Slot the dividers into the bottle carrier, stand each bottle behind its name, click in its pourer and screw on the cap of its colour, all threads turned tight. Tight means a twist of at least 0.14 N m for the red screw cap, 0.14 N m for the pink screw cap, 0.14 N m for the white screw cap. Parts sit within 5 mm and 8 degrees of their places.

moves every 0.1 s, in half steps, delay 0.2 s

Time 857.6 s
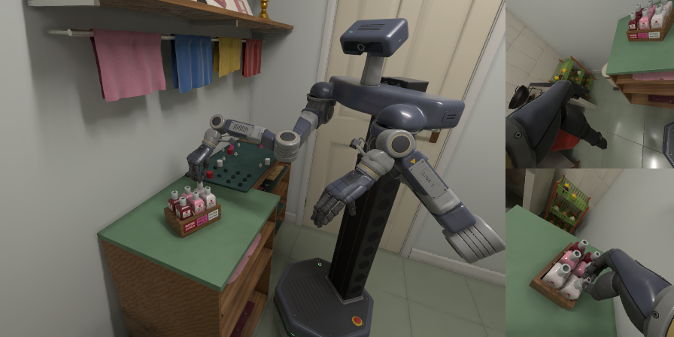C526 R452627479493600497437493423003t514537624i524554625m506556624r490543556l478542551e536584469 L561603392500600500596500527096t515512623i521394624m504394625r487393622l472396602e638601370

R499540504
R501538506
R501522506
R501504506e500492497
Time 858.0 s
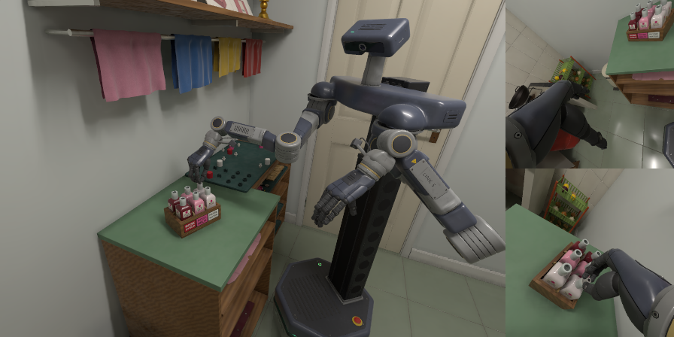C526 R452628479492600496437492423003t514537624i524555625m506556624r490543556l478542551e536585469 L561602392500600500596500527096t515512623i521394624m504394625r487393622l472396602e638601370

R499500504
hold
hold
hold
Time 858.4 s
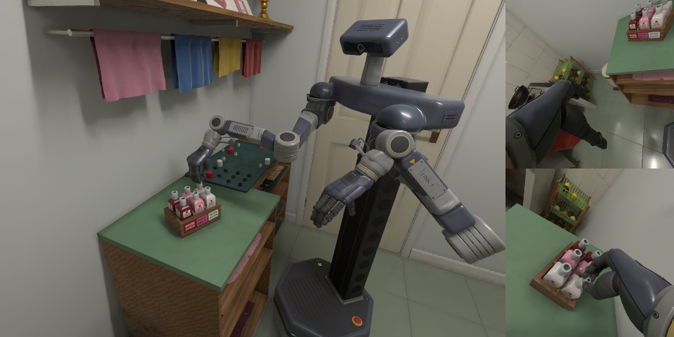C526 R451628479494600497437494423003t515537624i524555625m506556624r490543556l478542551e535584469 L560603392500600500596500527096t515512623i521394624m504394625r487393622l472396602e638601370

hold
Rt501510496i499494498m500495498
Rt500503499i500498499m500498499
Rt500499500i500501500m500501500
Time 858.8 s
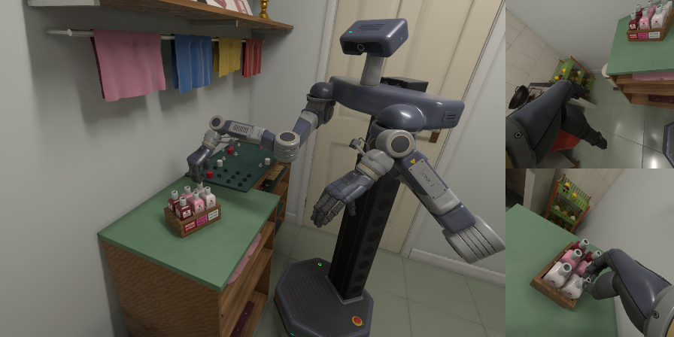C526 R452628479494600497437494423003t515537624i524555625m506556625r490543556l478542551e536584469 L560603392500600500596500527096t515512623i521394624m504394625r487393622l472396602e638601370

Rt500498500i500503500m500502500
Rt500497500i500504500m500504500
Rt500496500i500505500m500505500
Rt500490500i500510500m500511501r500498504l501498502
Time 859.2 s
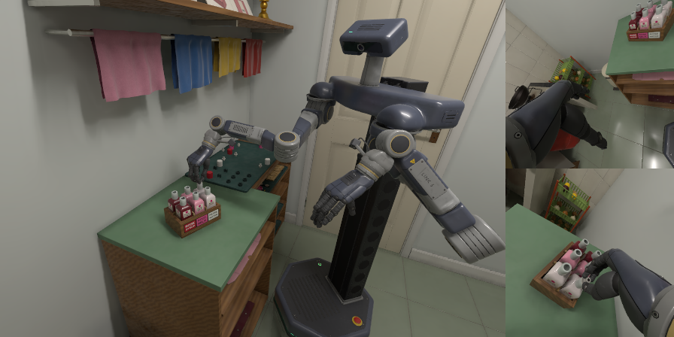C526 R452628479494600497437494423007t515536624i524557625m506558624r490543556l478542551e536584469 L560603392500600500596500527096t515512623i521394624m504394625r487393622l472396602e638601370

Rt500492500i500511500m500512501r500499503l501497503
Rt500495500i500506500m500511502r500498507l500499504
Ri500501500m501505501r500499504l500499503
R502496504m500498500
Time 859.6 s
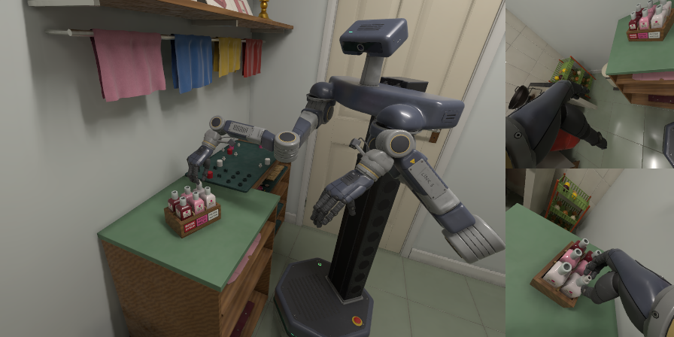C526 R452628479494600497437494423026t515527624i524568625m506569625r490541559l479539553e536584469 L560603392500600500596500527096t515512623i521394624m504394625r487393622l472396602e638601370

R504476508500502500500i500499500m500496500r500500502l500500502
R502456520m500496500l500500502
R505454551499506502500r500500502
R508464586499512502500r500500502l501500502e472480516
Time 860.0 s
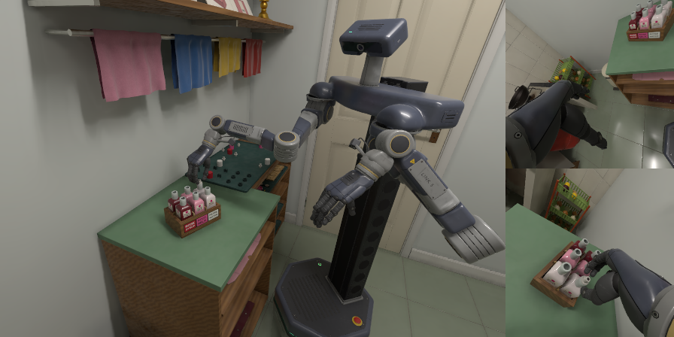C526 R452625480494600498436494423026t515526624i524567625m506568625r490540563l478539556e535582469 L560603392500600500596500527096t515512623i521394624m504394625r487393622l472396602e638601370

R510486603500514500500r500500502
R510508608500514497500l501500502
R510522608500514497500l500500501
R511528607501514498500e463514542
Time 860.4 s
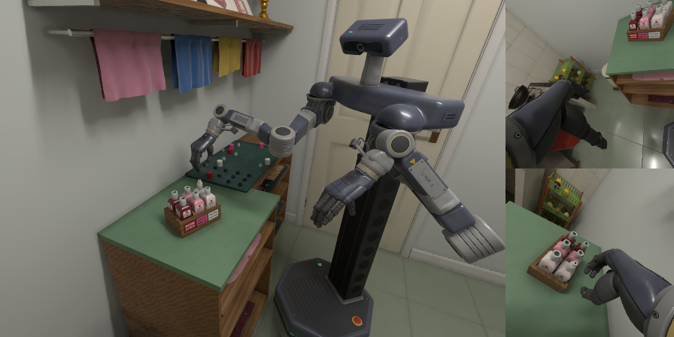C526 R453619498493600498430494429026t515526624i524567625m506567625r490540566l479539559e528581474 L560603392500600500596500527096t515512623i521394624m504394625r487393622l472396602e638601370

R511530607501514498500e462512547
R511530604500514497500e461512551
R511532604500514497500e462514557
R510530606501514498500e464512561
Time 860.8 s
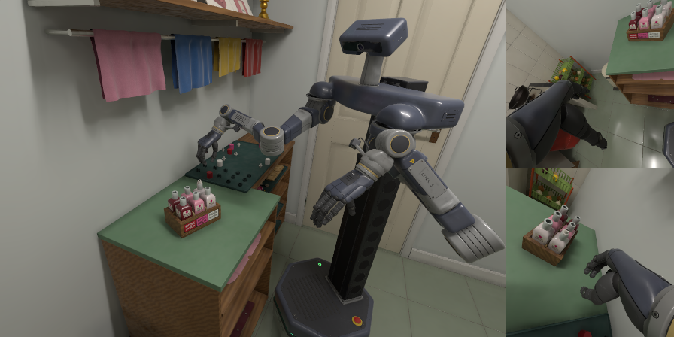C526 R456626525495600498422495438026t515526624i524567625m506567625r490540566l479539559e520584484 L560603392500600500596500527096t515512623i521394624m504394625r487393622l472396602e638601371

R510530606501514498500e466512565
R510530606501514498500e468510569
R510530606501514498500
R510528606501514498500
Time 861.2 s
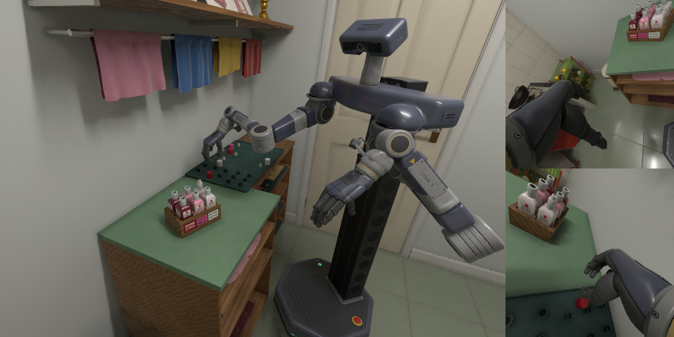C526 R457633545497600499416497445026t515526624i524567625m506567625r490540566l479539559e512587498 L560603392500600500596500527096t515512623i521394624m504394625r487393622l472396602e638601371

R511530604501514498500
R511530604500514497500e483506581
R511530604500514497500e486500584
R510528606501514498500e492502586
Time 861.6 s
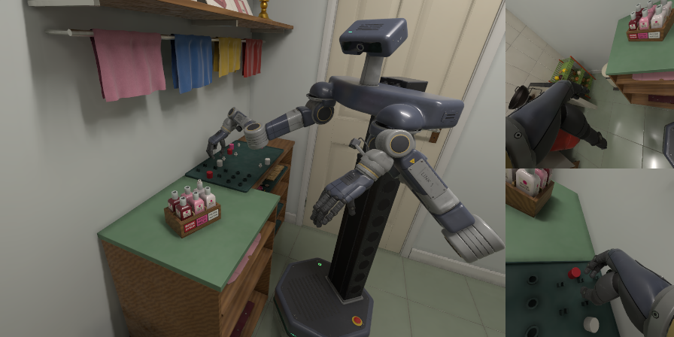C526 R459639568498600500411498455026t515526624i524567625m506567625r490540566l479539559e507589516 L560603393500600500596500527096t515512623i521394624m504394625r487393622l472396602e638601371

R511530604500514500500e499506587
R511530604500514500500e505504589
R511530601502514501500e511502588
R509530597502512501500e518502586
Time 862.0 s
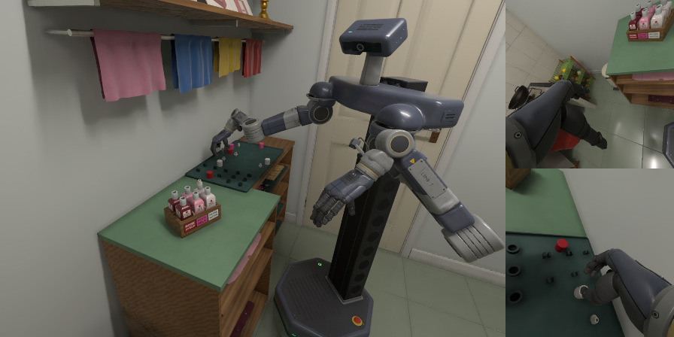C526 R461646591500600499407499464026t515526624i524567625m506567625r490540566l479539559e507590536 L560603393500600500596500527096t515512623i521394624m504394625r487393622l472396602e638601371

R510528577502510501500e519504572
R509522553502508501500
R503510525
hold
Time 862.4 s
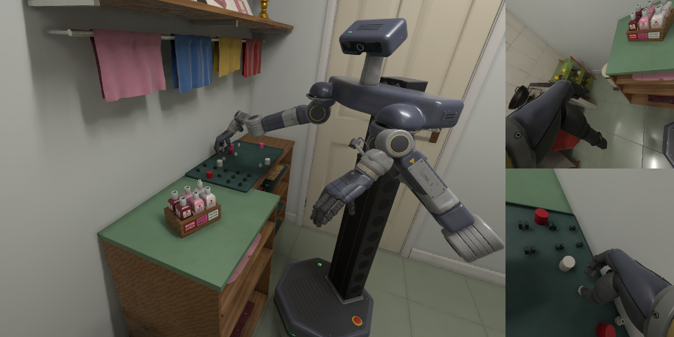C526 R463653610500600499404500472026t515526624i524567625m506567625r490540566l479539559e511590552 L560602393500600500596500527096t515512623i521394624m504394625r487393622l472396602e638601371

R501498498
hold
hold
hold
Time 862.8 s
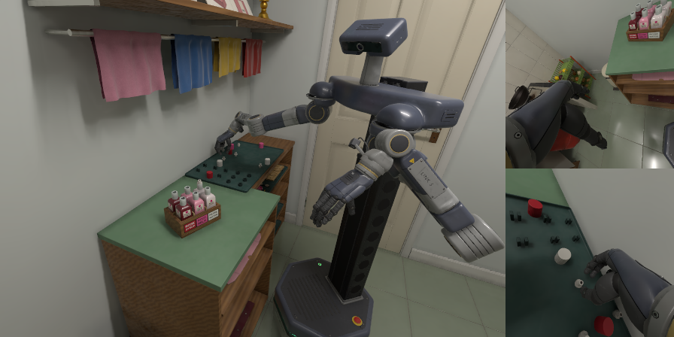C526 R463654612499600500404499473026t515526624i524567625m506567625r490540566l479539559e511590553 L560603393500600500596500527096t515512623i521394624m504394625r487393622l472396602e638601371

R501498498
R503498497
hold
hold
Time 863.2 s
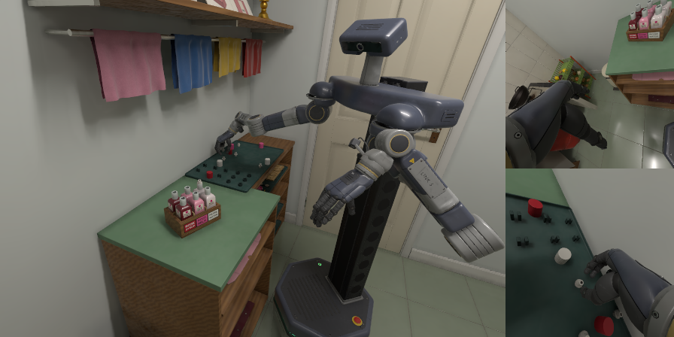C526 R463654612499600500404499473026t515526624i524567625m506567625r490540566l479539559e511590552 L560602393500600500596500527096t515512623i521394624m504394625r487393622l472396602e638601371

hold
R503510500
R501522498
R501528498
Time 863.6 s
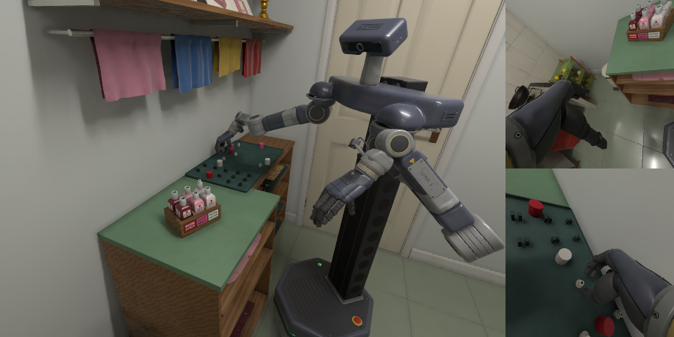C526 R463654612499600500404499473026t515526624i524567625m506567625r490540566l479539559e511591552 L560603393500600500596500527096t515512623i521394624m504394625r487393622l472396602e638601371

R500526500501500498500
R502516501
R503504500500500500500
R503498500
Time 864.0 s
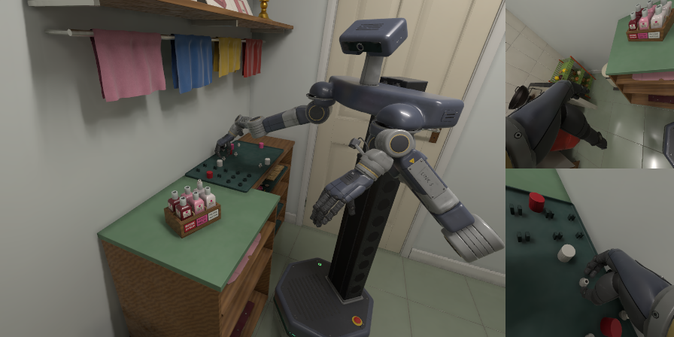C526 R463660612500600500404500473026t515526624i524567625m506567625r490540566l479539559e513593553 L560602393500600500596500527096t515512623i521394624m504394625r487393622l472396602e638601371

hold
Rt500504500i500497500m500496500
Ri500496500m500495500
Rt500504500i500496500m500495500
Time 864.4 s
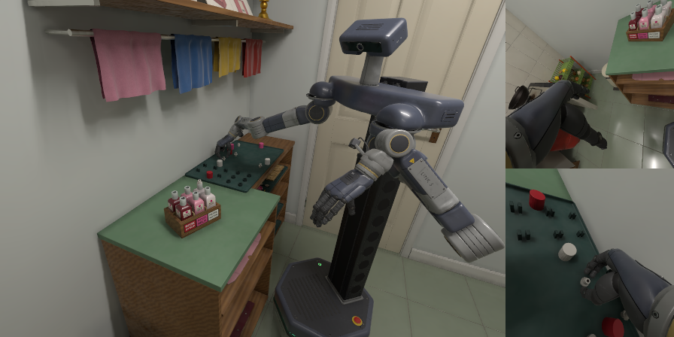C526 R463660612500600500404500473025t515526624i524567625m506567625r490540566l479539559e513593553 L560603393500600500596500527096t515512623i521394624m504394625r487393622l472396602e638601371

Rt500504500i500496500m500495500
Rt500504500i500496500m500495500
Rt500504500i500496500m500495500
Rt500504500i500495500m500495500
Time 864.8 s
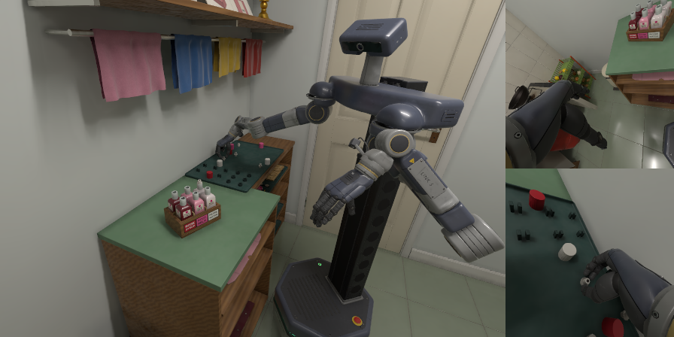C526 R463660612500600500404500473014t515532624i524562625m506560625r490540566l479539559e513593553 L560603393500600500596500527096t515512623i521394624m504394625r487393622l472396602e638601371

Rt500504500i500495500m500499500
Rt500499500i500495500
Ri500495500
Rt500505499i499499500m500496499
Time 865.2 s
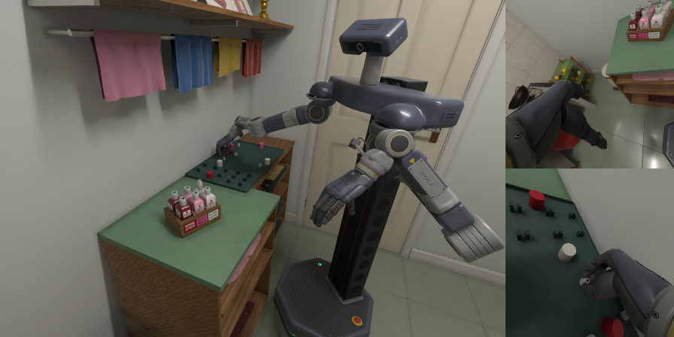C526 R463660612500600500404500473007t515535625i524557625m506558626r490540566l479539559e513593553 L560603393500600500596500527096t515512623i521394624m504394625r487393622l472396602e638601371

Rt501513497i499498499m500494498r500500498l500500498
R501494498t502514496i499498498r500500497l501500497
R503478493t501511497i499496498m499493497
R501456483t501510497i498493497m499494497r500500497l501501497
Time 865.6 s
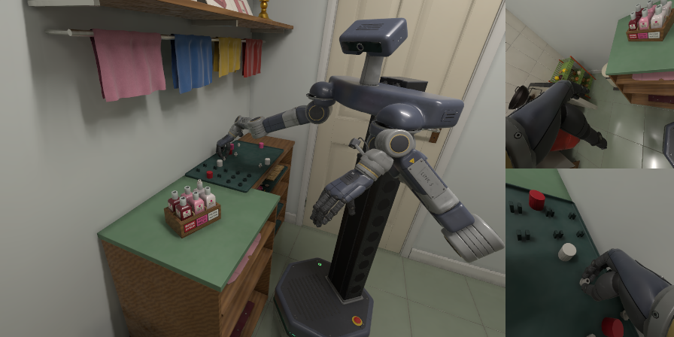C526 R463660612500600500404500473005t515536624i524556626m507556626r490540565l479539558e512593553 L560603393500600500596500527096t515512623i521394624m504394625r487393622l472396602e638601371

R501440454r500500497e474480443
R501438426t501510497l500500498e471482418
R500446408t502512497i499493498r500500497l500500498e478488403
R501456400t502513496i499492498m500494498l500500498e488494397
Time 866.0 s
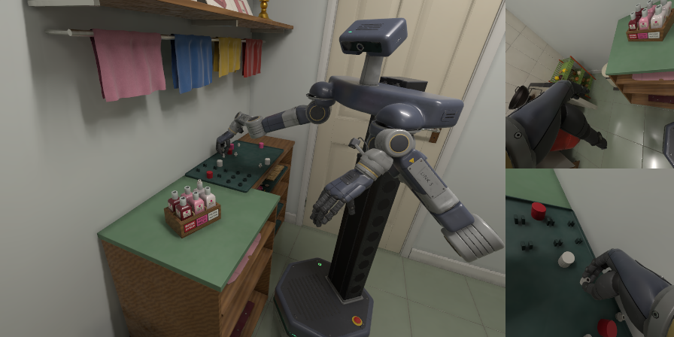C526 R463651605500600500404500473004t515537624i524556625m506555625r490540561l479540555e508590541 L560602393500600500596500527096t515512623i521394624m504394625r487393622l472396602e638601371

R500466398t502514495i498491497m500493497r500501497l500501498e498496398
R499472396l500501498e505496401
R499474396499500502500e514496400
R500474395r499501499l500501499e521496404
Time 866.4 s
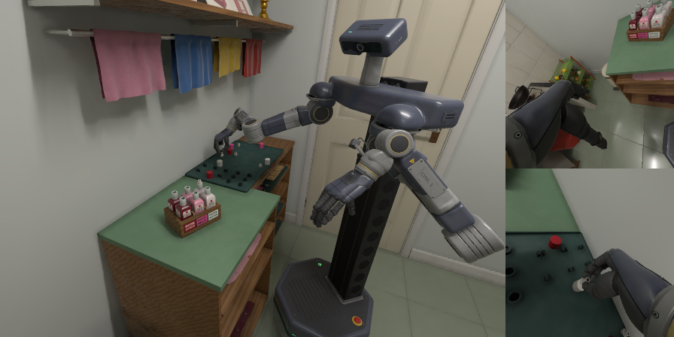C526 R462641583500600501404500473003t515537624i524556626m506555625r491541558l479540552e507589518 L560602393500600500596500527096t515512623i521394624m504394625r487393622l472396602e638601371

R500474395e527494406
R499476396e534492407
R499476396499500502500r500501499e539490413
R500476398e547490417
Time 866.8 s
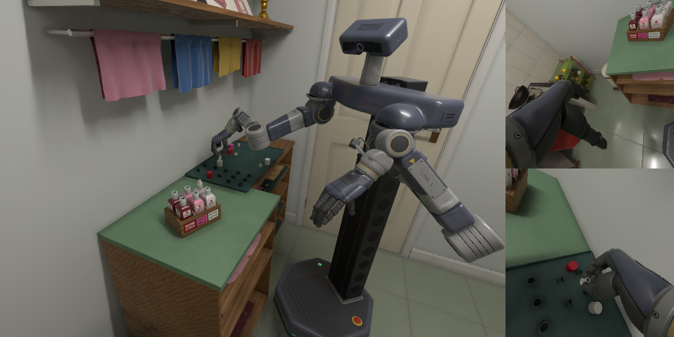C526 R462636560499600500404499473003t515537624i524556626m506554625r490542557l478541551e513588497 L560603393500600500596500527096t515512623i521394624m504394625r487393622l472396602e638601370

R500476398e550490425
R499476396499500502500e556488427
R499476396e560488432
R500476398e563488438
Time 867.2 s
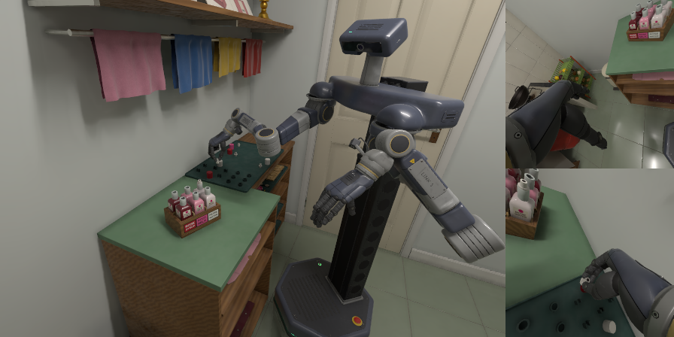C526 R462631536498600500404498474003t515537624i524556626m506554625r490542556l478542551e525585479 L560603392500600500596500527096t515512623i521394624m504394625r487393622l472396602e638601371

R499474399e562484445
R498474398499498502500e563484451
R499476396e564484456
R500478398499500502500
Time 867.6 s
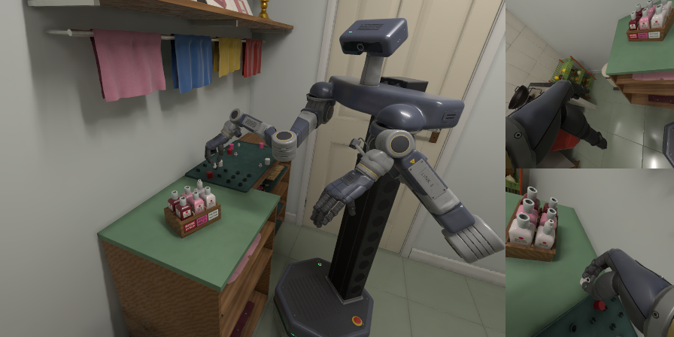C526 R461625513497600500404497474003t515537624i524556626m506554625r490542556l478542551e539582466 L560603392500600500596500527096t515512623i521394624m504394625r487393622l472396602e638601371

R499478396
R498480398e557490474
R499488399e549490481
R500496402e543496486
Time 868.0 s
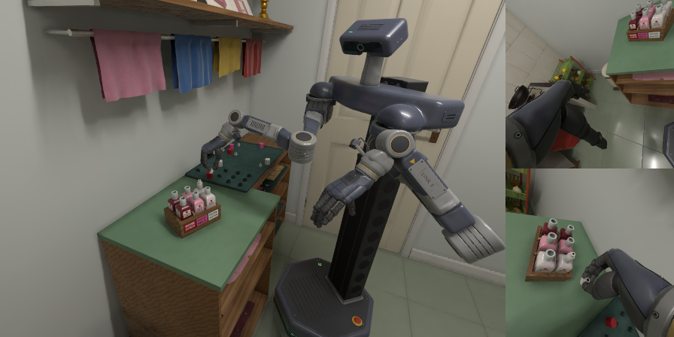C526 R461621490496600499404496473003t515537624i524556626m506554625r490542556l478542551e553580459 L560603392500600500596500527096t515512623i521394624m504394625r487393622l472396602e638601370

R501512426e532506492
R500522456499500502500
R501518483
R501506498
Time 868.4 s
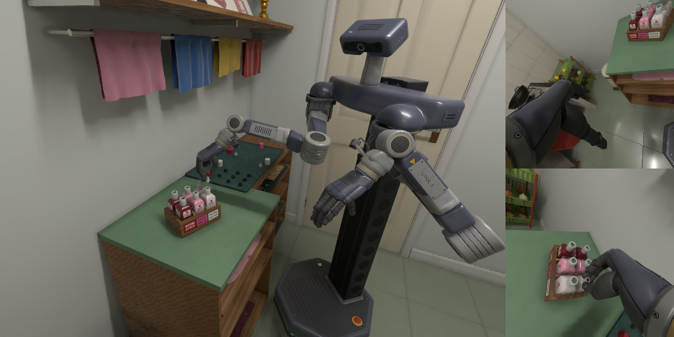C526 R461621471496600499404496473003t515537624i524556626m506554625r490542556l478542551e560581457 L560603392500600500596500527096t515512623i521394624m504394625r487393622l472396602e638601371

hold
hold
hold
hold
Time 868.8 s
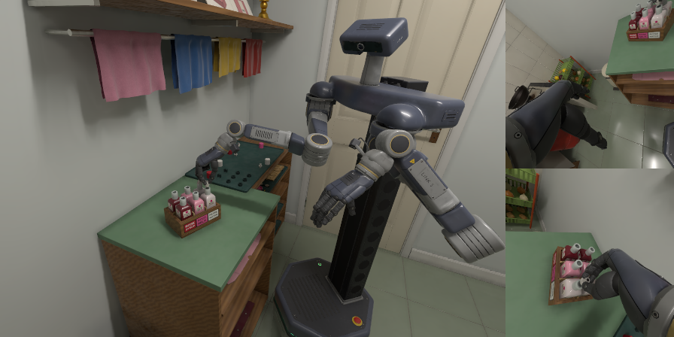C526 R461623469496600499404496473003t515537624i524556626m506554625r490542556l478542551e560581457 L560603392500600500596500527096t515512623i521394624m504394625r487393622l472396602e638601371

hold
R501500506
hold
hold
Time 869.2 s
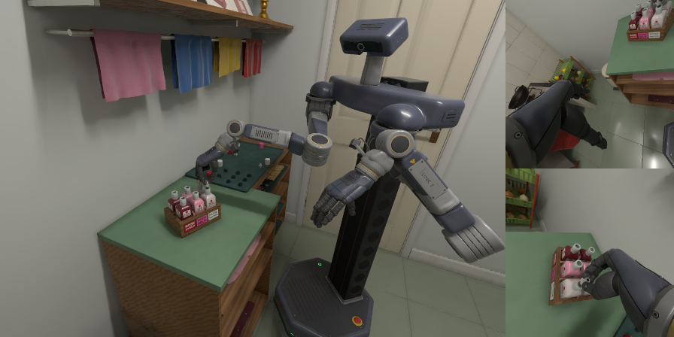C526 R461623469496600499404496473003t515537624i524556626m506554625r490542556l478542551e560581457 L560603392500600500596500527096t515512623i521394624m504394625r487393622l472396602e638601371

hold
R505500504500500503500
R506504505501500506500
R505508504
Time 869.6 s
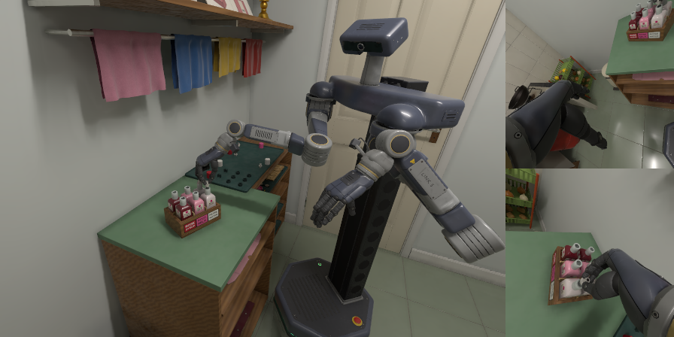C526 R461623470495600499404495473003t515537624i524556626m506554625r490542556l478542551e561582457 L560603392500600500596500527096t515512623i521394624m504394625r487393622l472396602e638601371

R503512503
R500516503
R500518503t501514495m499495497
R502522504
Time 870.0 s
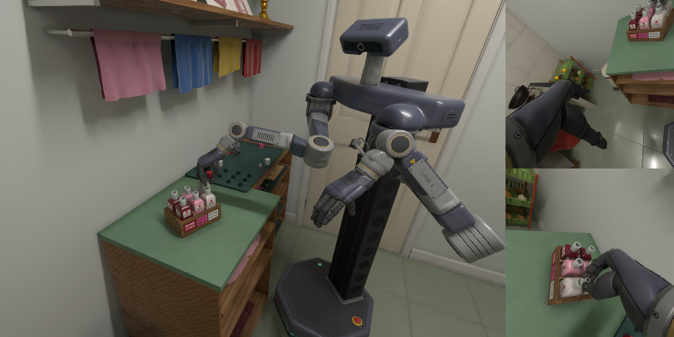C526 R461626470493600499404493473003t515537624i524556626m506554625r490542556l478542551e562584458 L560603392500600500596500527096t515512623i521394624m504394625r487393622l472396602e638601371

R503526503
R502532504
R502538504
R502534504t502514495i499493497m500494498e502508501
